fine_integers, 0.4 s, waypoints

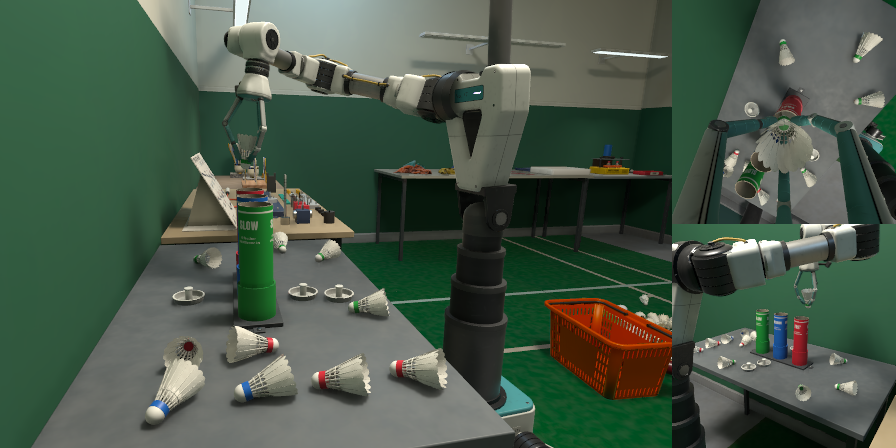R 589 -189 319, 14 5 -99, -99 9 -14, 22, tips 0 -18 199, 15 9 199, -14 8 199. Base. Camera 699 935 374, -29 -94 -20, -96 29 2
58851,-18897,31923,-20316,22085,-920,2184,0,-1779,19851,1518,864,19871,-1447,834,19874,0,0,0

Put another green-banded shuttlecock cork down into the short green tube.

59304,-2258,32077,-18535,25159,703,691,0,-1422,19754,1049,585,19739,-984,557,19742,2,-19,1
